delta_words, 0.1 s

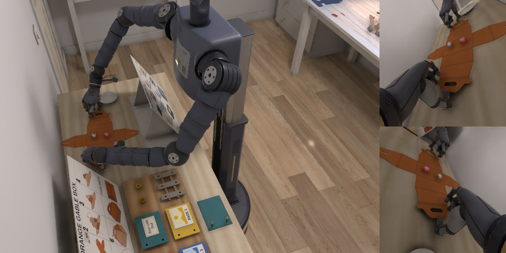R -493 1257 1361, -3 99 -14, -25 -14 -96, 29, tips 17 17 107, 15 80 109, 6 44 74, -10 40 66, -21 39 60. L -430 1258 1037, -9 99 11, 65 14 -74, 31, tips 18 -16 108, 15 -79 109, 6 -43 74, -10 -40 66, -21 -39 59. Base. Camera 1271, -1 71 71, 100 1 0

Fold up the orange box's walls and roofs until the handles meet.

R down 10 away 1 tipaway 0 open 1t500498501i500500500m500500501r500500500l501500501 L right 1 down 10 tipaway 0t499501500i500500500m500501500r499500500l501500500 B500500500
